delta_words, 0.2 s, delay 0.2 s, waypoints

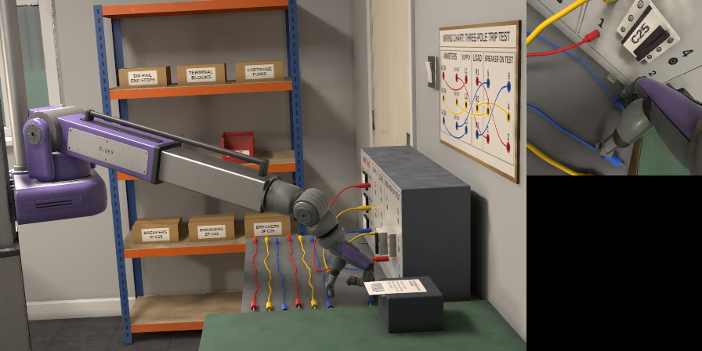R 178 571 1566, -10 99 0, 99 10 0, 54, tips 15 -2 122, 15 97 121, 6 36 87, -9 31 79, -18 32 70. Base. Camera 1391, -1 18 98, 100 5 0

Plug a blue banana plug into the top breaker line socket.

R left 30 up 1 near 1 tipaway 0 close 1t500500500i500500500r500500499l501500500 B500500500
